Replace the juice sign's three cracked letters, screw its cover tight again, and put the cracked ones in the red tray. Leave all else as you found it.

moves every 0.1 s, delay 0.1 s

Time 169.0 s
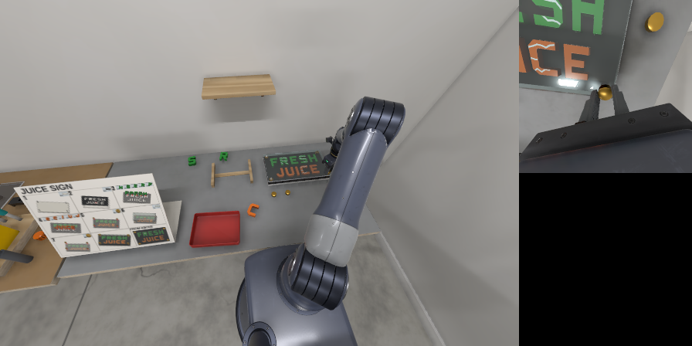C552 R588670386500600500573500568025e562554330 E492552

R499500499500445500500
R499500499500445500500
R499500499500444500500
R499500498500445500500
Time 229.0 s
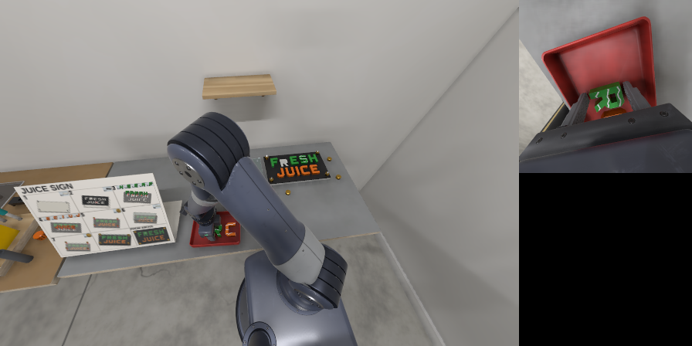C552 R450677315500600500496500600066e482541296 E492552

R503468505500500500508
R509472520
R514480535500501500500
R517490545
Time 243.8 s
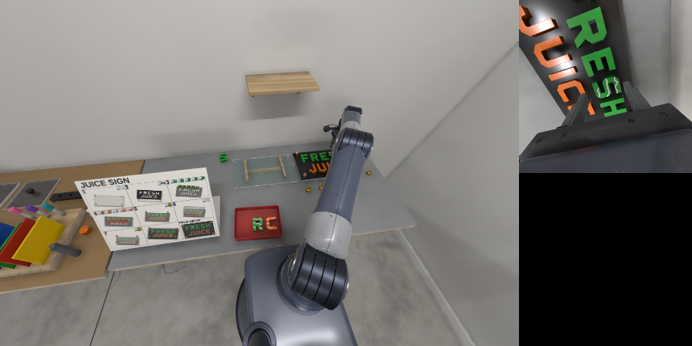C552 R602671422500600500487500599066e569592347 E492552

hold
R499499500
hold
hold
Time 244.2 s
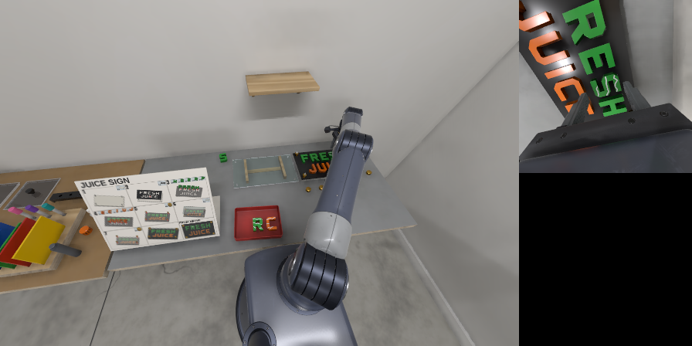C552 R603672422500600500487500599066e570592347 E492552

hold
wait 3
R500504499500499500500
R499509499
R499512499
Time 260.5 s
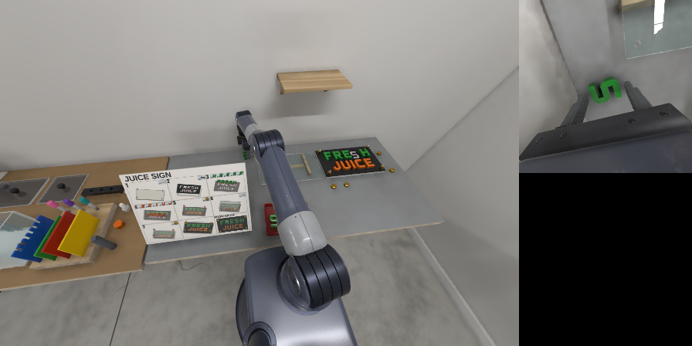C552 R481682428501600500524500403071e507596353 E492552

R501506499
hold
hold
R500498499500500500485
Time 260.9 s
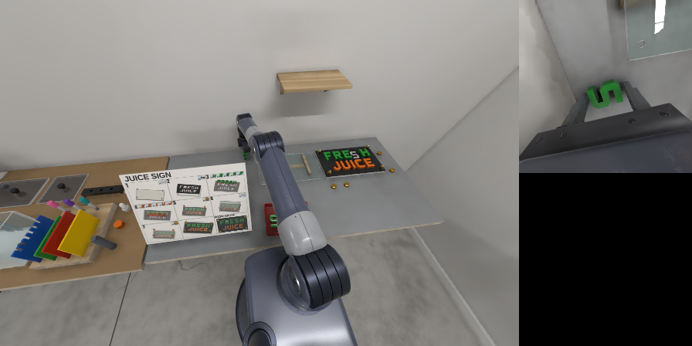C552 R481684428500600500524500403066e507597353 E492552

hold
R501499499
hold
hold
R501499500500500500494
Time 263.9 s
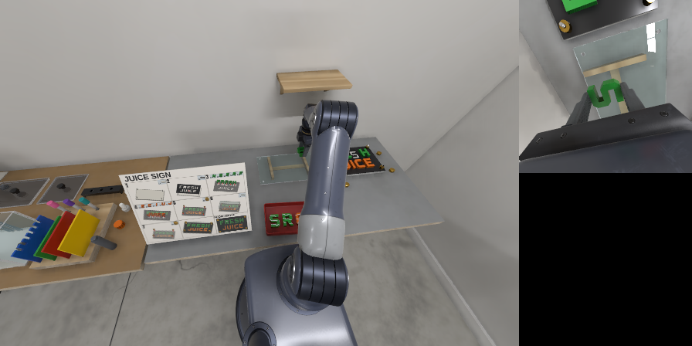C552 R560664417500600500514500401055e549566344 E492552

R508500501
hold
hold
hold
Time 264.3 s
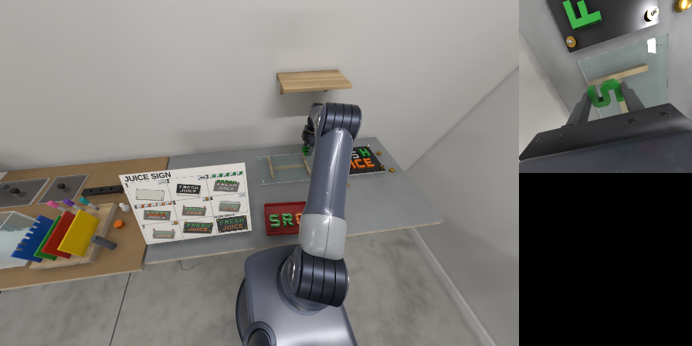C552 R563664418500600500513500401055e550567344 E492552

hold
hold
hold
R499499499
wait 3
B500497500
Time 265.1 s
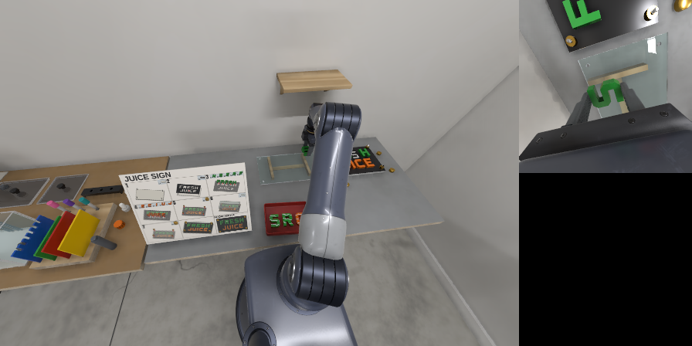C552 R563664418500600500513500401055e549567344 E492552

B500489500
B500478500
B500466500
B500455499
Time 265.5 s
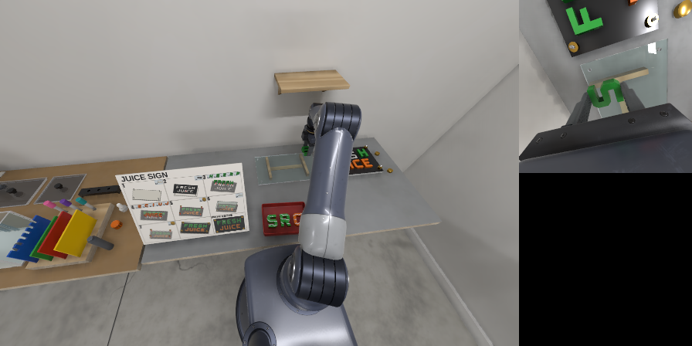C552 R564664415500600500512500401055e553567342 E492552

B499447499
B499442500
B500438500
B500436499
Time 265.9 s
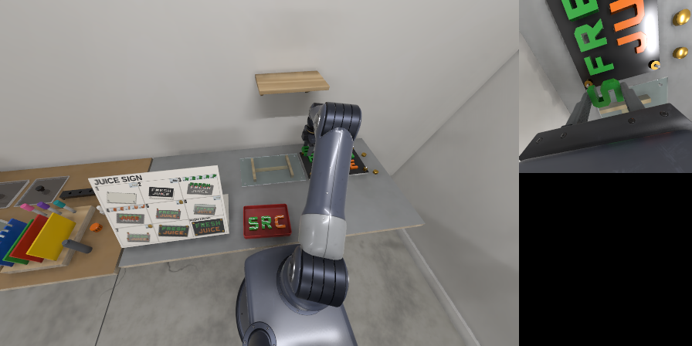C552 R571668414500600500513500401055e561571340 E492552

B500437499
B499439500
B499445500
B500452500
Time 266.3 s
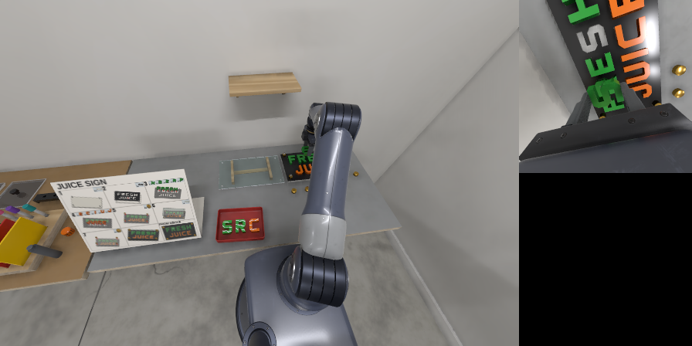C552 R571663414500600500513500401055e560566341 E492552

B500461499
B500471499
B500483500
hold
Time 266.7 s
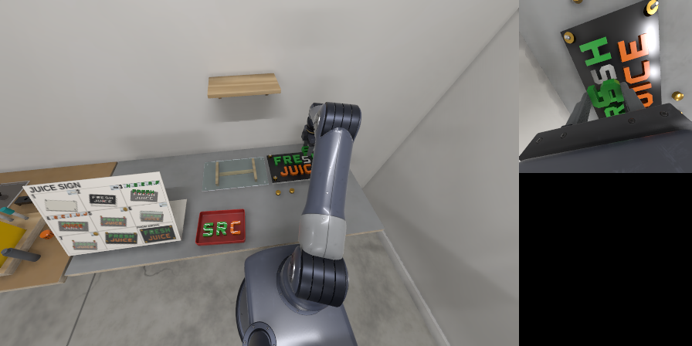C552 R562663411500600500512500401055e547566337 E492552

hold
hold
hold
R502504499
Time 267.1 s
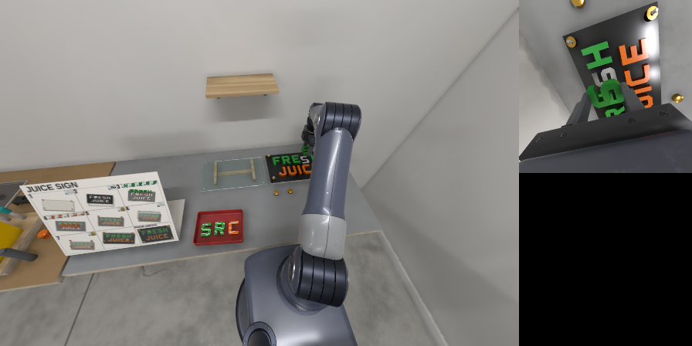C552 R562667414500600500512500401055e548570340 E492552

R502510499
R502516500
R502520500501501500500
R501518499
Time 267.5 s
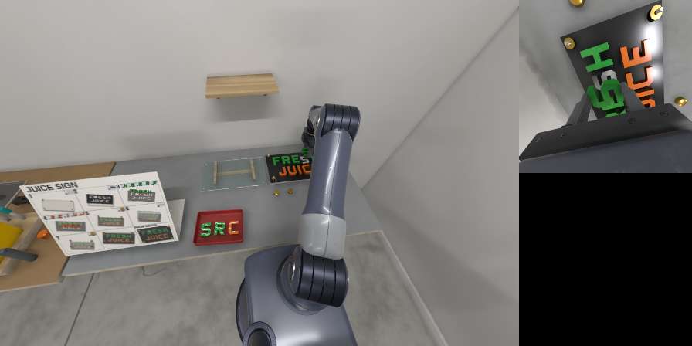C552 R563673414500600500512500401055e549574342 E492552

R500513498
R500510499
R500507499
R500503499
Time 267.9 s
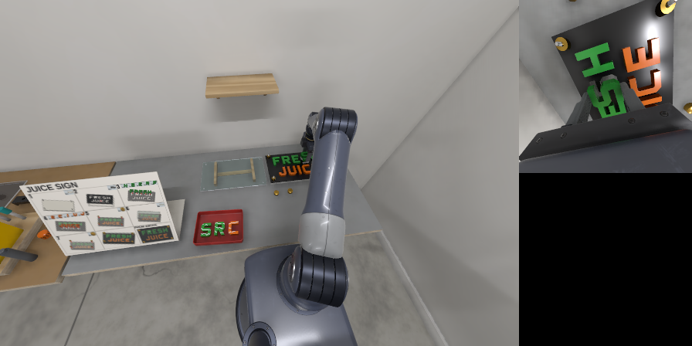C552 R563679414500600500511500401055e549576343 E492552

hold
hold
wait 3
R501500500
R502501500
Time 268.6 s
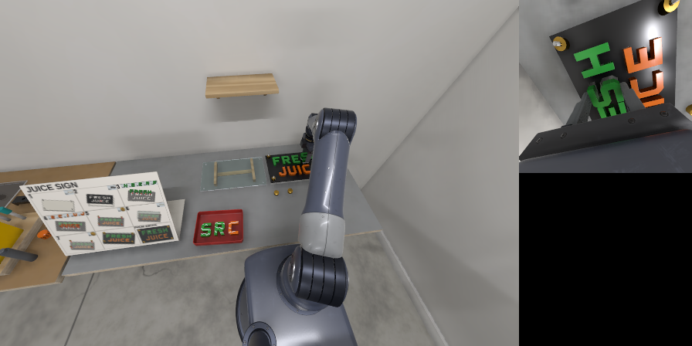C552 R563679414500600500511500401055e549576343 E492552

R502503500500499500500
R501504499
R501504499500500500500
R500503499
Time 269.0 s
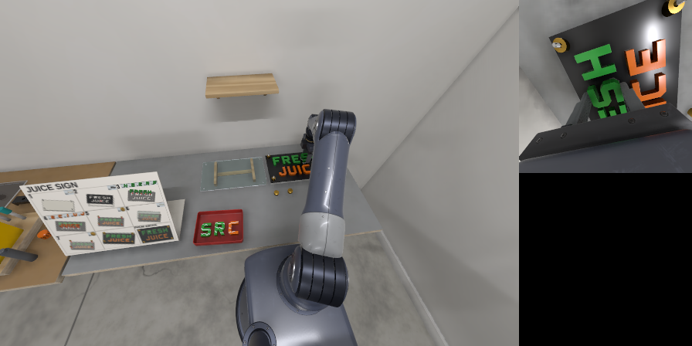C552 R564681414500600500512500401055e550578344 E492552

R500503499
R500504499
R500504499
R500503499
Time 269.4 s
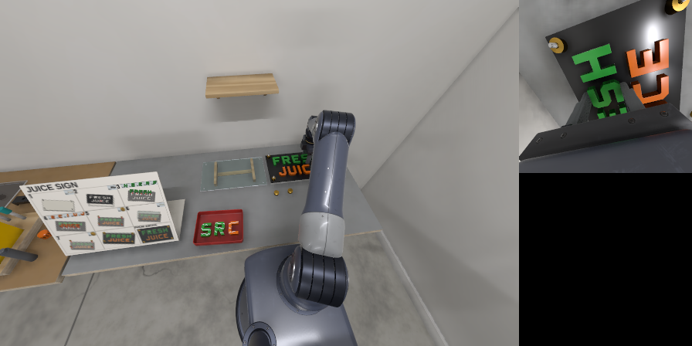C552 R564683414500600500512500401055e550579344 E492552

R500503499
hold
R500499499
hold
hold
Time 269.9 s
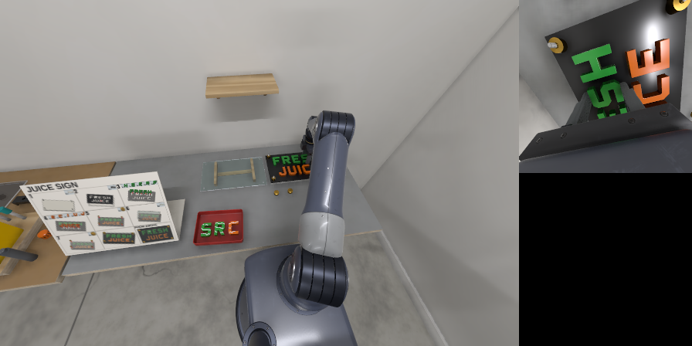C552 R564683414500600500512500401055e550579345 E492552

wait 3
R500499499500500500515
R500499499500500500511
hold
hold
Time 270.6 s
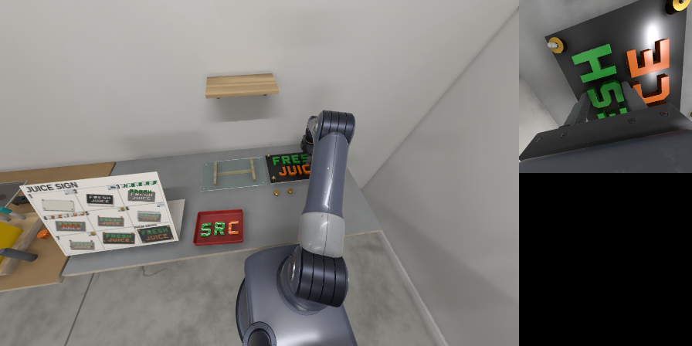C552 R564683414500600500512500401066e550579344 E492552

R500495499
R500488499
R500479500
R500469499
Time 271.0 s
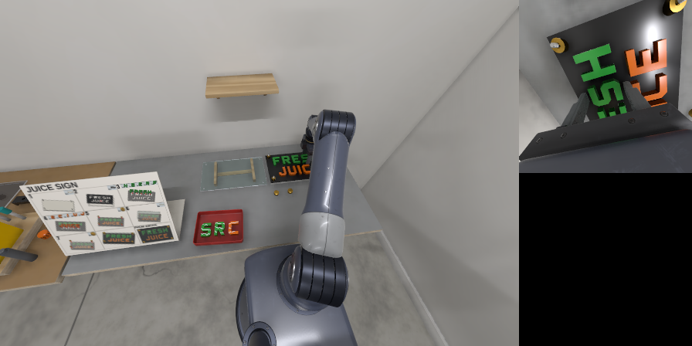C552 R564680414500600500512500401066e549576343 E492552

R499468499502503500500
R497475498504510502500
R493484497505515503514
R490490495505517504500
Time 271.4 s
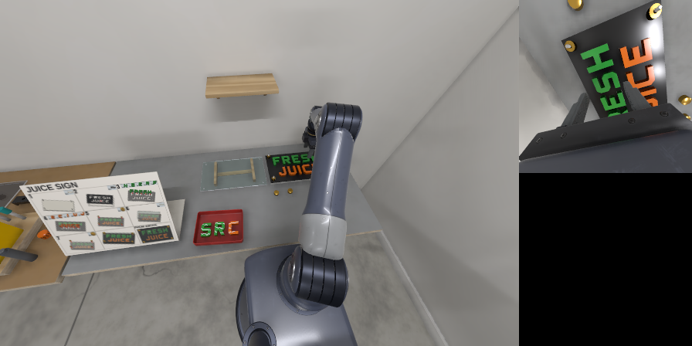C552 R563668414498600504502504400067e549568338 E492552

R486494493505518505500
R486496492504518505500
R485497492503518505500
R485498492503518506500
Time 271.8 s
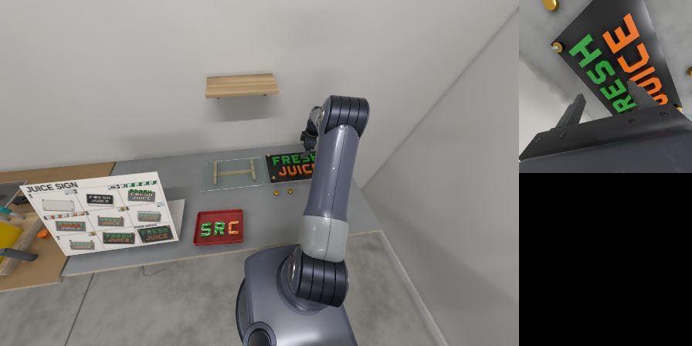C552 R557666411494599512474510404080e547561334 E492552

R486498491503518506500
R486498491503518506500
R485498492503517506500
R485498492503517506500
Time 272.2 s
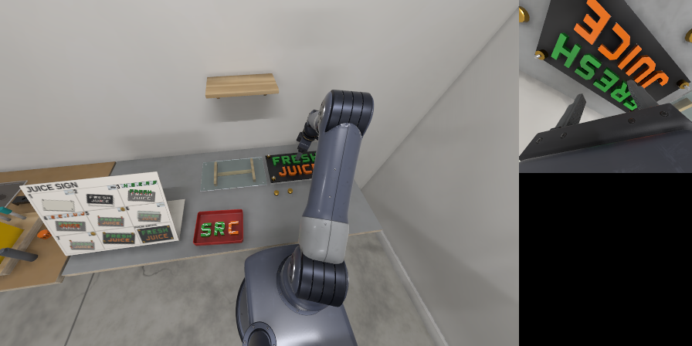C552 R550665408489598519448511415080e545557330 E492552

R486498492502518506500
R486498492502518506500
R486497492502518506500
R486497491502518506500
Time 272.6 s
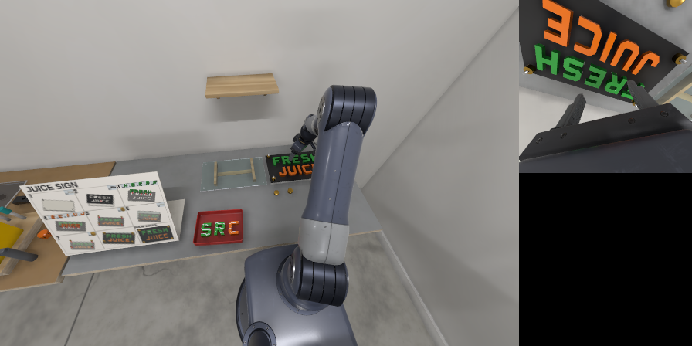C552 R544665405487596525426508433080e542553327 E492552

R486498492502517506500
R486498492502517507500
R486498492502517507500
R486498492502517507500
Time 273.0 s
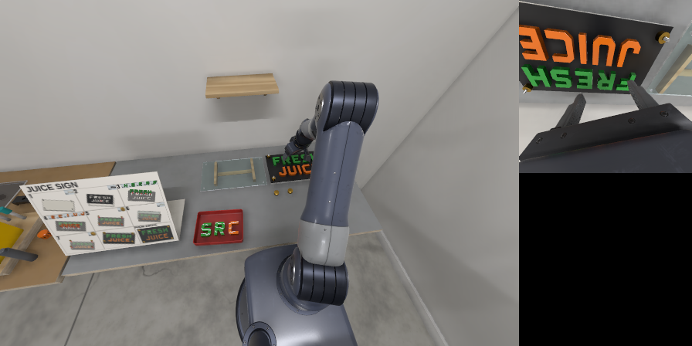C552 R538664402485594532410501456080e539549323 E492552

R485498491502518507500
R485497491503518507500
R483497490503517507500
R482497489503517507500
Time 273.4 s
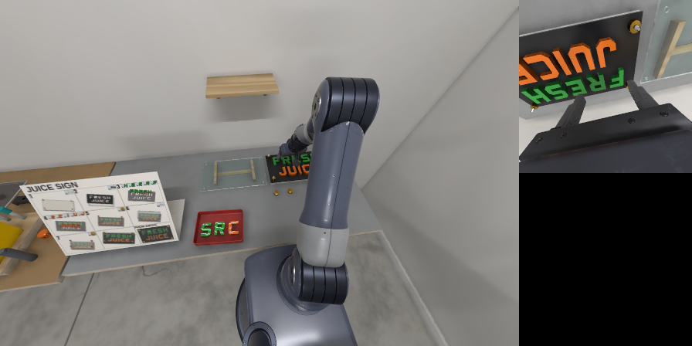C552 R531663398485591539402492481080e536546320 E492552

R477497486504517506500
R472496484506516506500
R465495481509514505500
R458494477512512504500
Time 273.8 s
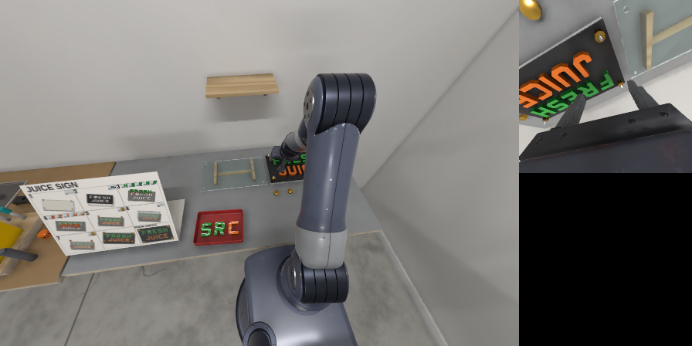C552 R520662392488586550402483505080e528542314 E492552

R455494475513509505500
R455493475513508508500
R458493478511509511500
R466494483509510512500
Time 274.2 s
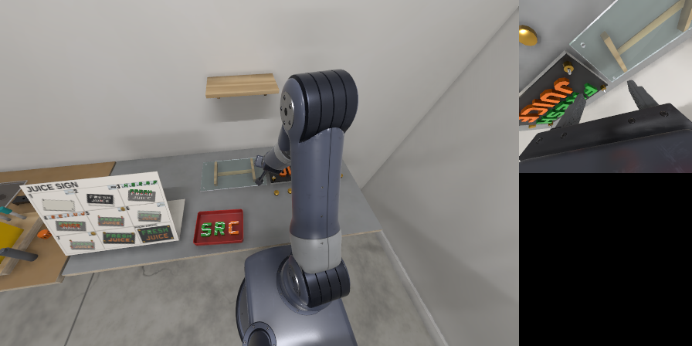C552 R498656379490574566405472516080e514536306 E492552

R474495486507511513500
R478496488505511514500
R480497489504511515500
R482497490504511515500
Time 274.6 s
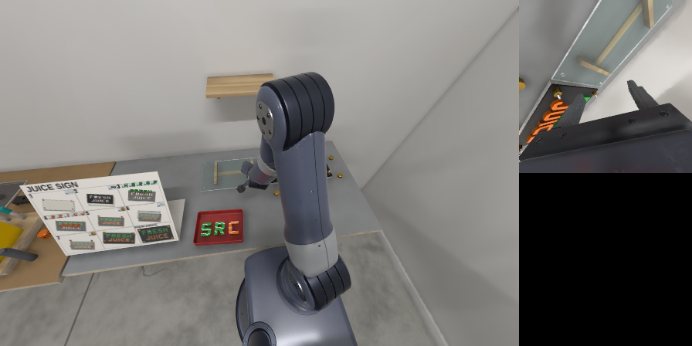C552 R486654373488565575417452529080e507537304 E492552

R484497490504511515500
R484497490504511515500
R483497491504510515500
R483497491504510516500
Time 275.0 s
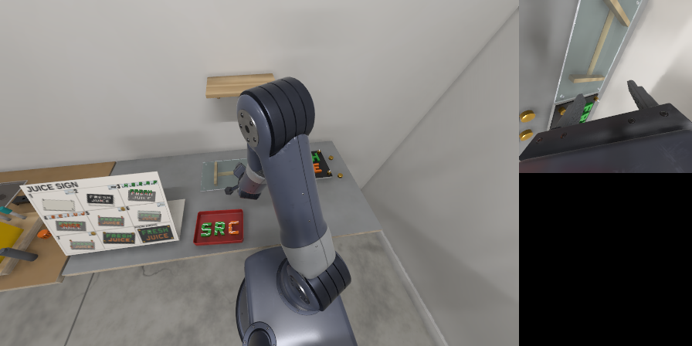C552 R479653369488557581436433538080e499538302 E492552

R484497490504510516500
R483497490504509516500
R483498490504508516500
R484499490504509517500
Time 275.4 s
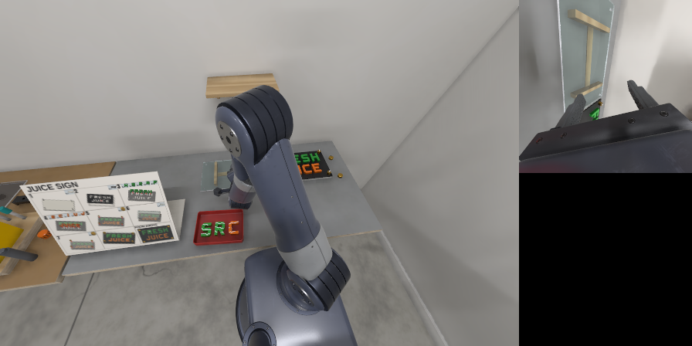C552 R471652365487549586460418541080e491541300 E492552

R486502489504509516500
R488508488504509516500
R493513489503508514500
R498518491502506510500
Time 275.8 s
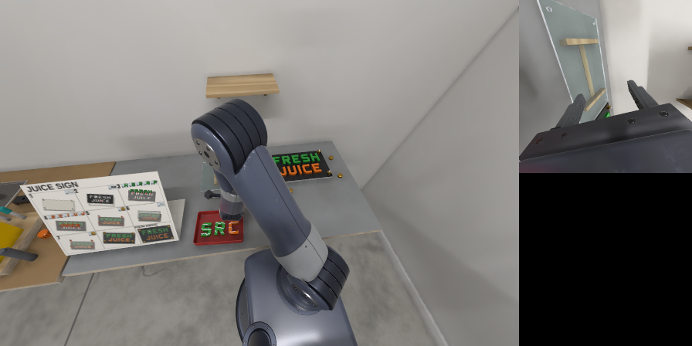C552 R472660361487541590487409540080e488553301 E492552

R501522494501504505500
R502523497
R501521500
R501517502
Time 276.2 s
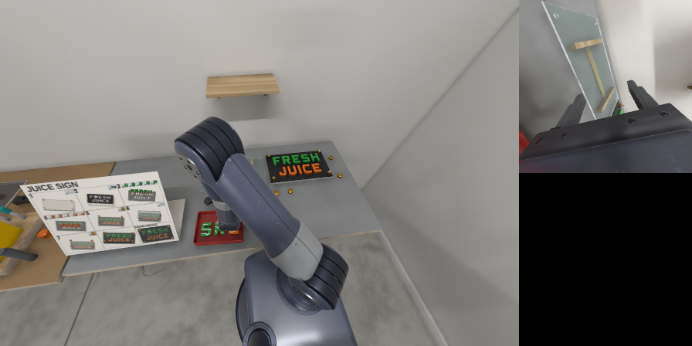C552 R472669359489539591495408539080e480563305 E492552

R501512502
R501505501
hold
hold
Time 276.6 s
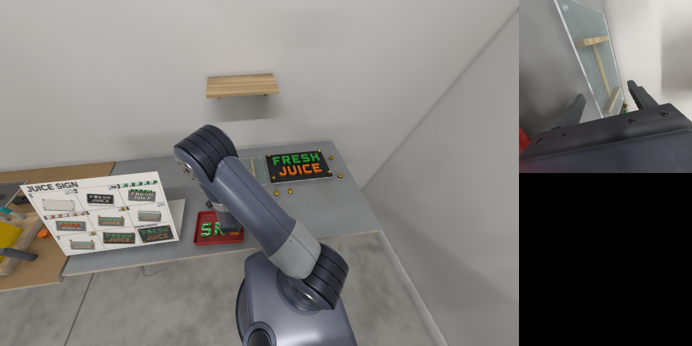C552 R465668359490539591495408539080e471561305 E492552

hold
hold
hold
R502499501
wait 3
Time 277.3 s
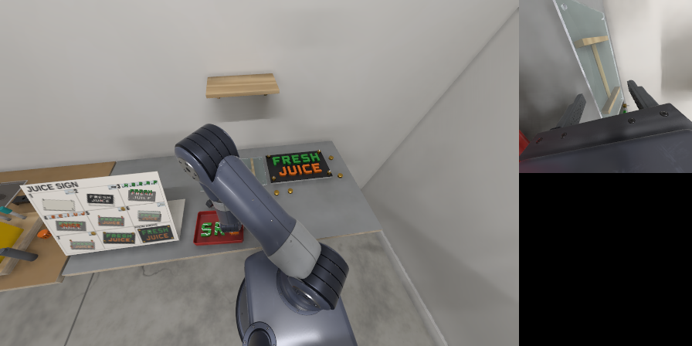C552 R465668359490539591495408539080e471561306 E492552

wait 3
R501503504
R501507509500499501500
R501508512
R501508513
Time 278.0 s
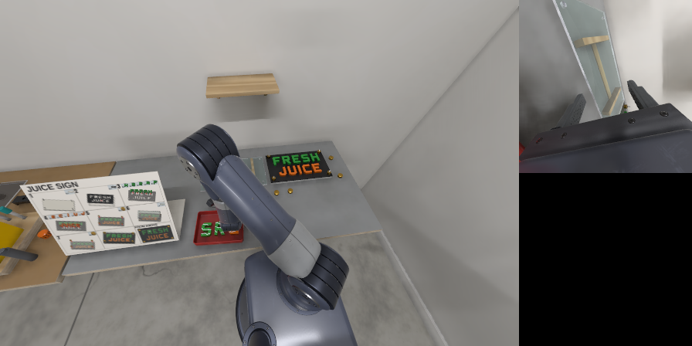C552 R472675363488539591495408539080e479569310 E492552

R500506514
R499504516
R499503515
R500502513
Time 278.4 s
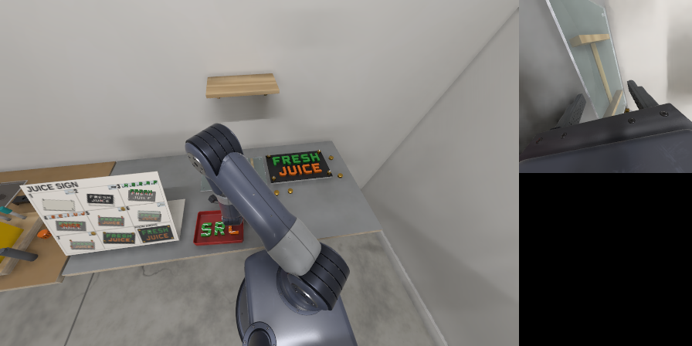C552 R464673369489539591495408539080e473566314 E492552

R500501507
hold
hold
R501499500
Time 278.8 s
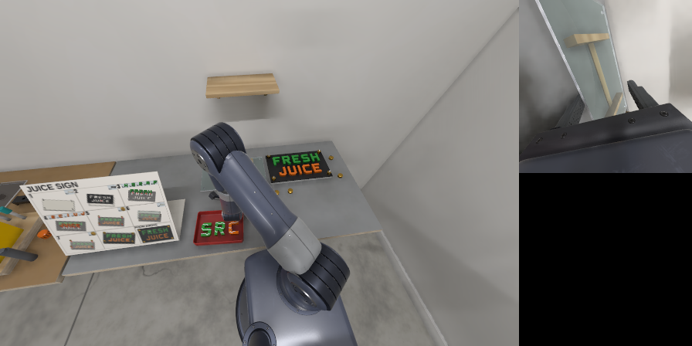C552 R464673371489539591495408539080e474566315 E492552

hold
hold
R501499499500500500470
hold
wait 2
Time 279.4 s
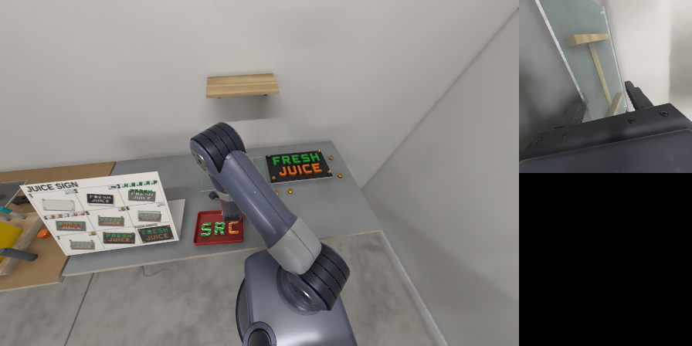C552 R464673371489539591495408539062e474566315 E492552

hold
hold
R501498500501500500464
R501495499503500501500
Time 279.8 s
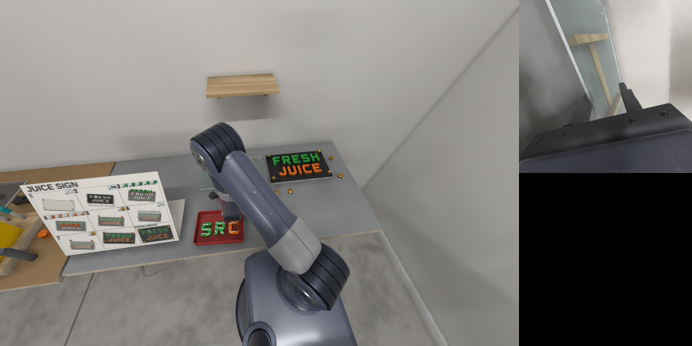C552 R464673371489539592495408538041e474566315 E492552

R501492497505500501500
R502491496506500501500
R502491496506500501500
R502491496506500501500
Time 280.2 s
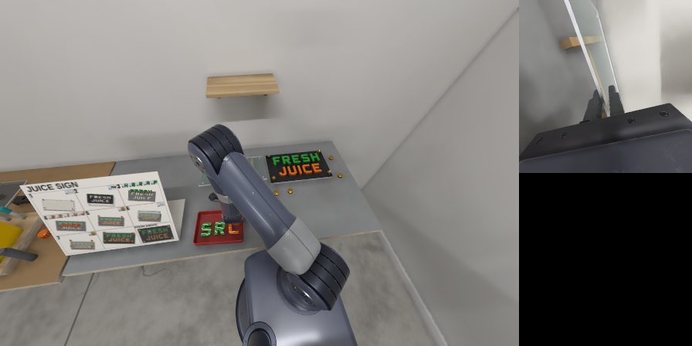C552 R464670370488531594497405531014e472567314 E492552

R502492497505500501500
R501495498503500500500
R501497499
R501498499501500500500
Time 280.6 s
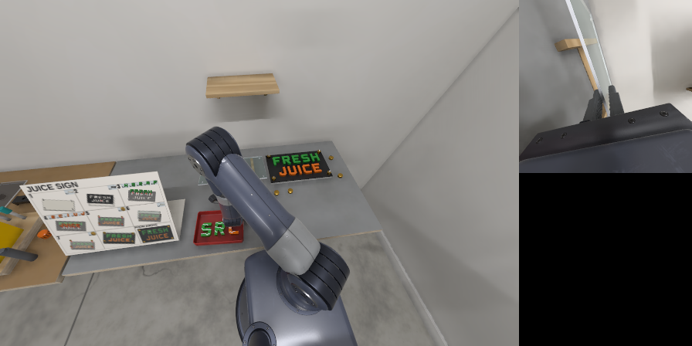C552 R464668369488527596497404526014e471568314 E492552

R501499499501500500485
hold
hold
hold
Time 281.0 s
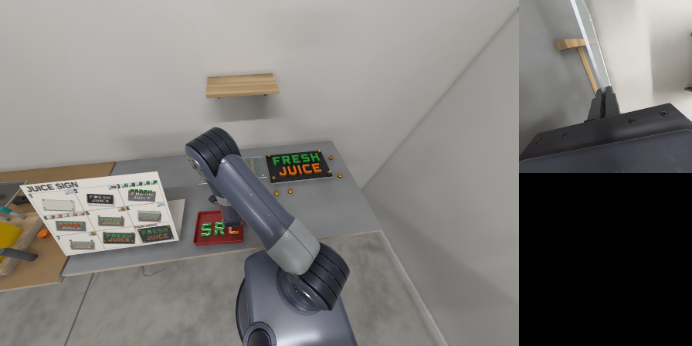C552 R464668369488526596497403526005e471569314 E492552

hold
R501499499500500500500
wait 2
R501495500503500500500
R501491500506500500500
R503486500510500501500
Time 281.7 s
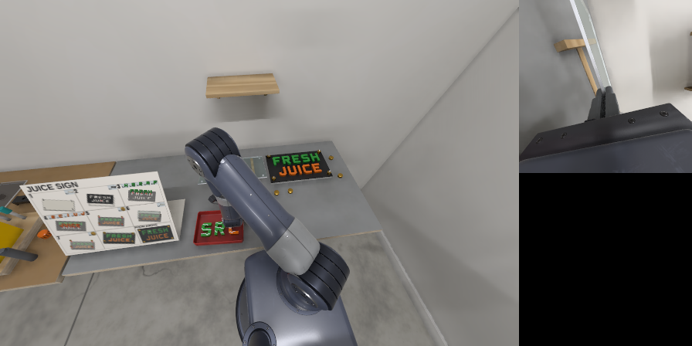C552 R464667369489524596497403524004e470569314 E492552

R506483500513500502500
R517485502512500502500
R530489504509500502500
R543494506
